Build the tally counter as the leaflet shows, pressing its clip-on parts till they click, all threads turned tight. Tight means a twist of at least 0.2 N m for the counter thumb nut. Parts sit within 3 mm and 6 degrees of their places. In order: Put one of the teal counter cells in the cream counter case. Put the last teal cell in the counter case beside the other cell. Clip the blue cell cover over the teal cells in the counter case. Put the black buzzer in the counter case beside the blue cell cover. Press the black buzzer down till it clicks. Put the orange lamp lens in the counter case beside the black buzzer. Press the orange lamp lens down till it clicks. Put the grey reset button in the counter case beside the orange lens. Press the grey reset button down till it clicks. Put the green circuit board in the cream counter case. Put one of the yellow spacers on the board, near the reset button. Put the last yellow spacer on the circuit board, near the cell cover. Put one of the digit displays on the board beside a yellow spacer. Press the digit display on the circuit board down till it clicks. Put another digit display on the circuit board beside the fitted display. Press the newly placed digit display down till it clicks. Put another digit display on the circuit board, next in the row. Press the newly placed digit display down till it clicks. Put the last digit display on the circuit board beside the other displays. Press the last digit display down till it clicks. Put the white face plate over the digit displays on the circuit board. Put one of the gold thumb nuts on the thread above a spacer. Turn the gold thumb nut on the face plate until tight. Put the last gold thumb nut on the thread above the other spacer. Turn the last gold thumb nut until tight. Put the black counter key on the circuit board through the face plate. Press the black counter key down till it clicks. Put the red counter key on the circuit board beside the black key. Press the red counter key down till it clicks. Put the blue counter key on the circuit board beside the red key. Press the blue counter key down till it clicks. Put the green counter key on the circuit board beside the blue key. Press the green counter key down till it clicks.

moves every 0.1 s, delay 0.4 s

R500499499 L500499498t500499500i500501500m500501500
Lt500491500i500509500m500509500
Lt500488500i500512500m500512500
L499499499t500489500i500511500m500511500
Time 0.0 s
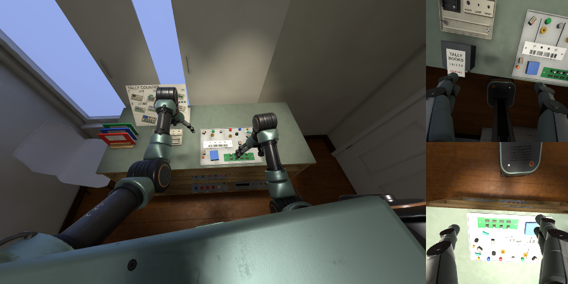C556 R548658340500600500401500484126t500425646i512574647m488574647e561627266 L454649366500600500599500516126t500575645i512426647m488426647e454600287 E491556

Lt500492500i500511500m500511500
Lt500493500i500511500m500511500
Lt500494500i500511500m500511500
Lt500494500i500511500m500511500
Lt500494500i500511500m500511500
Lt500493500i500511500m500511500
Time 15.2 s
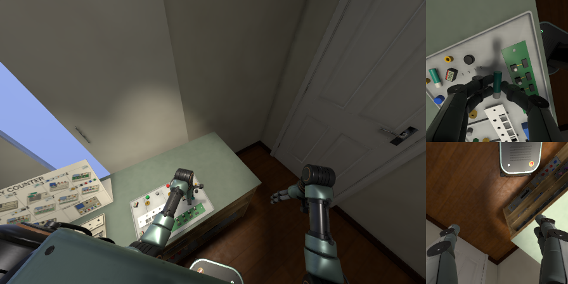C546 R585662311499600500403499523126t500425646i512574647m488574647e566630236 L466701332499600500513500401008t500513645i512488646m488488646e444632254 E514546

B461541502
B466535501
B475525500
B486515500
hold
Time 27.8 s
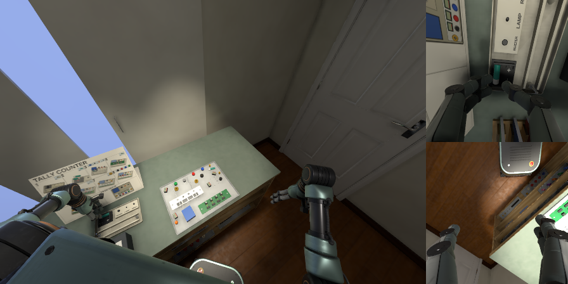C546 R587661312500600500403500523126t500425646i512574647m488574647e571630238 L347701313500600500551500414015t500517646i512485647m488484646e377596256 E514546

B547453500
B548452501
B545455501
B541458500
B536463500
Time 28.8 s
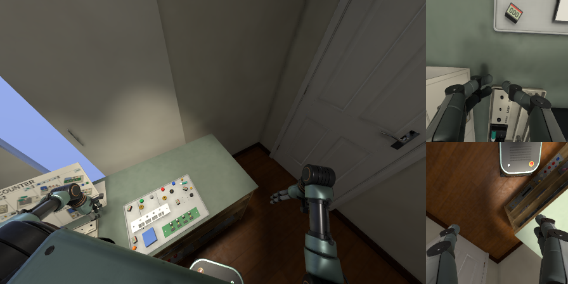C546 R586662311500600500403500523126t500425646i512574647m488574647e569630237 L346701312500600499551500414015t500517646i512485647m488484646e375596255 E514546

hold
hold
hold
hold
hold
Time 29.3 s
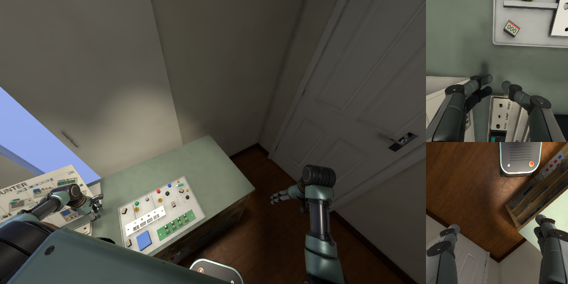C546 R586661311500600500403500523126t500425646i512574647m488574647e572630239 L347702313500600500551500414015t500517646i512485647m488484646e377596256 E514546

hold
hold
hold
L509499504t500506500i500494500m500494500
L520499509501501501500t500507500i500492500m500493500
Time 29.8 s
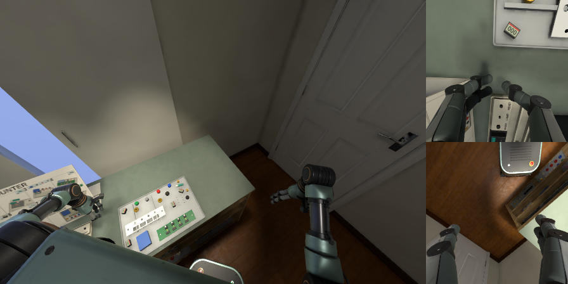C546 R586662311500600500403500523126t500425646i512574647m488574647e570630238 L347701313500600500551500414015t500517646i512485647m488484646e376596255 E514546

L536500517502503501500
L549502523503504502500
L558502529504504502500i500499500
L558502530504503502500
L560502531504504501500
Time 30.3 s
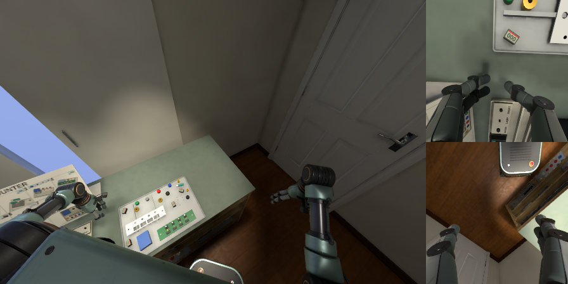C546 R586662311500600500403500523126t500425646i512574647m488574647e571630238 L354702317499600501550501413027t500523646i512478647m488479646e377597255 E514546

L560502530503504501500
L560502530503504502500
L561502531504504502500
L560502530504504501500
L559502529504503501500
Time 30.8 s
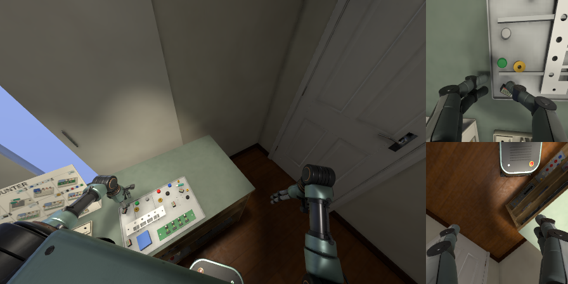C546 R586662311500600500403500523126t500425646i512574647m488574647e570630238 L383703333496600507543508410029t500524646i512477647m488478646e389611257 E514546

L559503529503503501500
L560503530504504501500
L559502530504504502500
L559502530504504502500
L555502528504504501500
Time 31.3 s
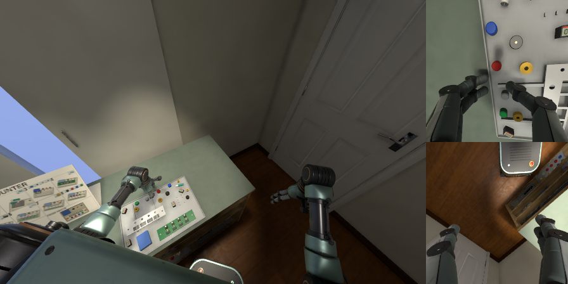C546 R586662311500600500403500523126t500425646i512574647m488574647e570630238 L414705349495599514538515408029t500524646i512477647m488478646e412624265 E514546

L547502523504504501500
L537501517503503501500
L527500513503503501500
L517500508
L509500504
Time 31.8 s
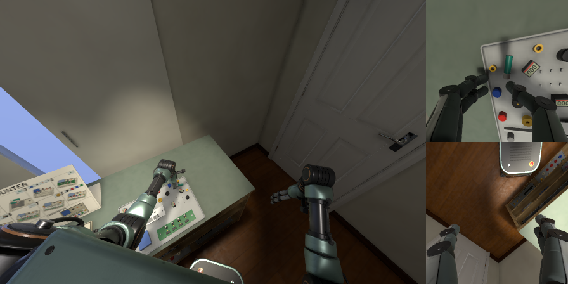C546 R586662311500600500403500523126t500425646i512574647m488574647e570630238 L442707364493598520530521407029t500524646i512477647m488478646e435627276 E514546

L504499502
hold
hold
hold
hold
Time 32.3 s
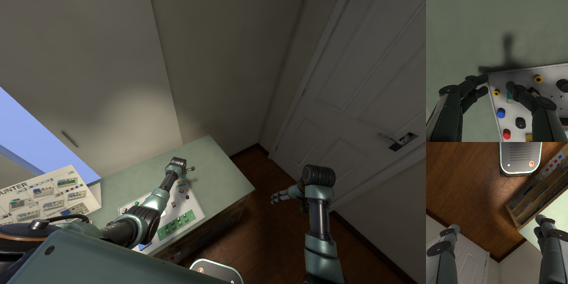C546 R586662311500600500403500523126t500425646i512574647m488574647e570630238 L451707369493597523528524407029t500524646i512477647m488478646e442626281 E514546

hold
hold
L499499499
hold
L499499499
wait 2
L500505499
L500510499501501500500
L501512499
L501511499
L500508499
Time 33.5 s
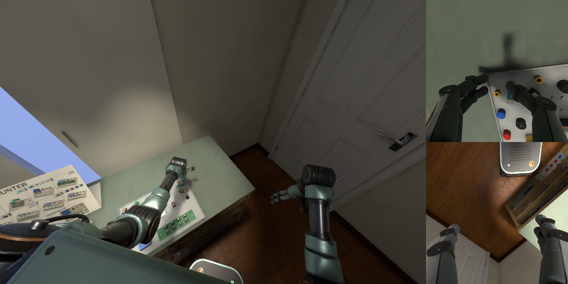C546 R586662311500600500403500523126t500425646i512574647m488574647e570630238 L451707369493597523528524407029t500524646i512477647m488478646e442626281 E514546

L499504499
L497501498
L494500497
L492499496
L491499496
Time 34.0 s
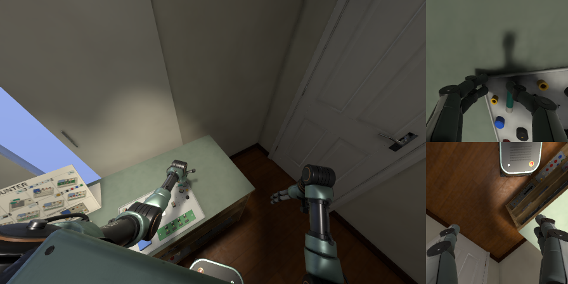C546 R586662311500600500403500523126t500425646i512574647m488574647e570630238 L451713369493597524527525407029t500524646i512477647m488478646e443625283 E514546

L491499496t500501500
L492499497
L493499496
L492499496
L492499496
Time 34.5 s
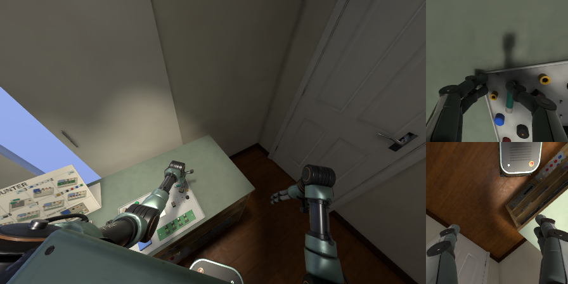C546 R586662311500600500403500523126t500425646i512574647m488574647e570630238 L447713368493597524527525407029t500524645i512477647m488478646e441625281 E514546

L492499497
L496498498
L499496499499500500500t500497500i500503500m500502500
L501491500497499499500t500496499i500503499
L499487499493499498500t500490497i500507498m500507498
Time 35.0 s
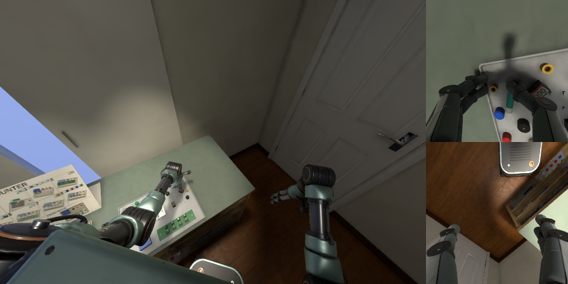C546 R586662311500600500403500523126t500425646i512574647m488574647e570630238 L443713366493597524527525407030t500524645i512477647m488478646e438626279 E514546

L493487492490499497500t500498500i500502500m500501500
L487490485487499496500t500494499i500505499m500504499
L484496481487498496500t500504502i500498501m500498501
L485498482489498496500
L490500488
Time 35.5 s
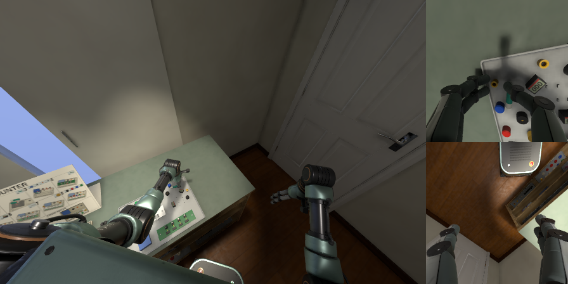C546 R586662311500600500403500523126t500425646i512574647m488574647e570630238 L442709365495599515529516405018t500517644i512482645m488482645e436625281 E514546

L496499494498500499500
L500499498
hold
hold
hold
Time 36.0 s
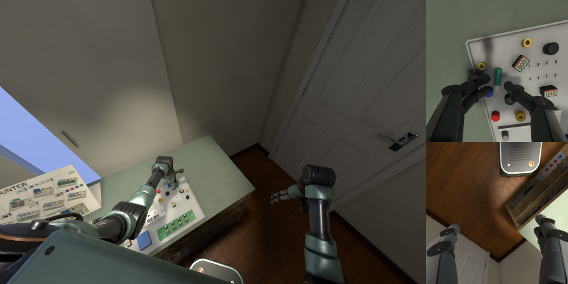C546 R586662311500600500403500523126t500425646i512574647m488574647e570630238 L437709358500600500531500405023t500521646i512480646m488480646e431624283 E514546

L500503499500502500500
L500507499499503501500
L500510499
L500511499500501500500
L500511499
L500508499t500495500i500504500m500503500
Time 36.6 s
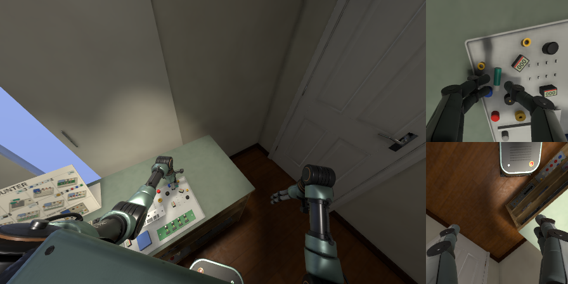C546 R586662311500600500403500523126t500425646i512574647m488574647e570630238 L437710358500600500529500404024t500521646i512480646m488480646e432623284 E514546

L500504499m500504500
L500502499t500494500i500505500m500504500
Lt500494500i500505500m500504500
Li500505500m500504500
Lt500494500i500505500m500504500
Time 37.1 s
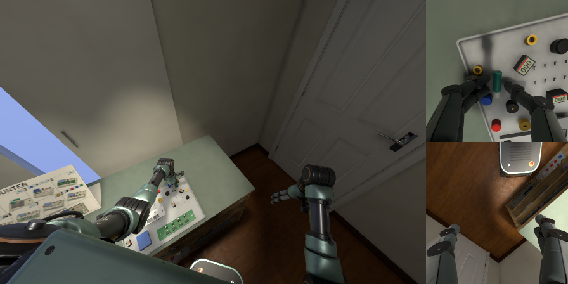C546 R586662311500600500403500523126t500425646i512574647m488574647e570630238 L437715358500600499528499404021t500519646i512482646m488481646e434622286 E514546

Lt500499499i500501500m500504500
Lt500495498i500502499m500502499
Lt500489495i500507497m500506497
L499498499t500483493i500511496m500510496
L500492498t500483493i500512496m500511496
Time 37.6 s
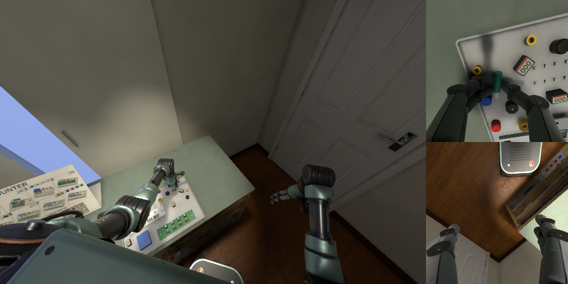C546 R586662312500600500403500523126t500425646i512574647m488574647e570630238 L437715359500600499528499404011t500515646i512487647m488486647e434622288 E514546

L500483498i500512495
L500477498
L500473499i500513494m500512495
L500473499
L500479499
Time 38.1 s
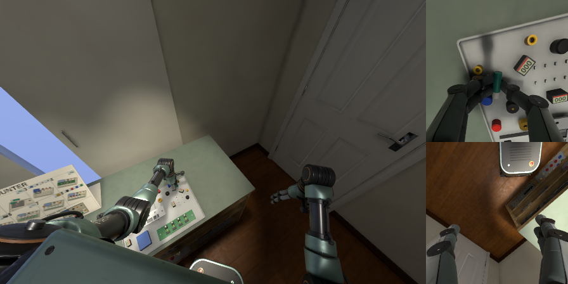C546 R586662311500600500403500523126t500425646i512574647m488574647e570630238 L437714358500600499528499404008t500513645i512488647m488487646e433622286 E514546

L500487499
hold
hold
L500499499
hold
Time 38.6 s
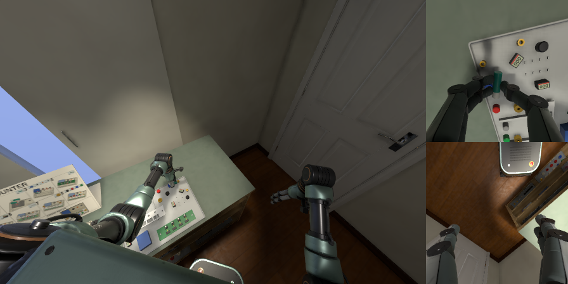C546 R586662311500600500403500523126t500425646i512574647m488574647e570630238 L437702358500600500528500404008t500513645i512488646m488487646e430624281 E514546

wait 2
B498502500
B492508500
B484517500
B474526499
B466534499
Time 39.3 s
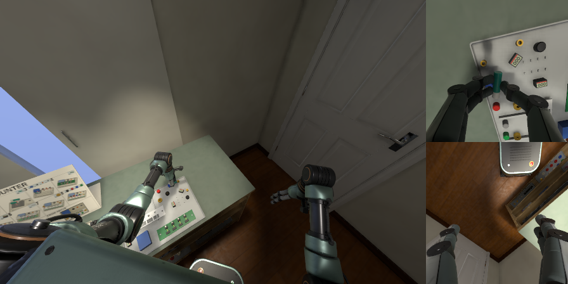C546 R586662311500600500403500523126t500425646i512574647m488574647e570630238 L437701358500600500528500404008t500513645i512488646m488487646e429624281 E514546

B460540499
B456545500
B453548499
B452550499
B453548499
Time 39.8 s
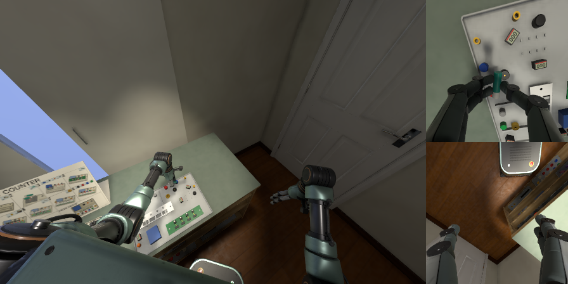C546 R585662310500600500403500523126t500425646i512574647m488574647e571630238 L436701357500600500528500404008t500513645i512488646m488487646e431624281 E514546

B457544500
B461540500
B466535499
B473527499
B482518500
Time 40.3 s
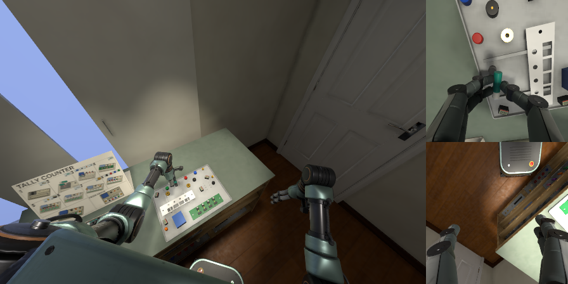C546 R586662311500600500403500523126t500425646i512574647m488574647e574630240 L437701358500600500528500404008t500513645i512488646m488487646e433624283 E514546

B491509500
hold
hold
hold
hold
